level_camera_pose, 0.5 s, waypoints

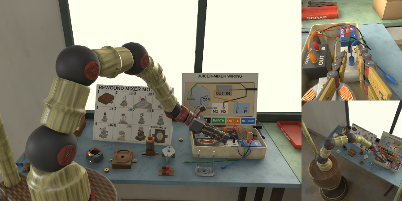R 337 692 1018, 87 47 -13, -13 -3 -99, 21. Base. Camera 792, -1 44 90, 100 2 0
R584673505587547487487497401021 B500500500

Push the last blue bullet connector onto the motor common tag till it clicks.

R582653502569572493493498400021
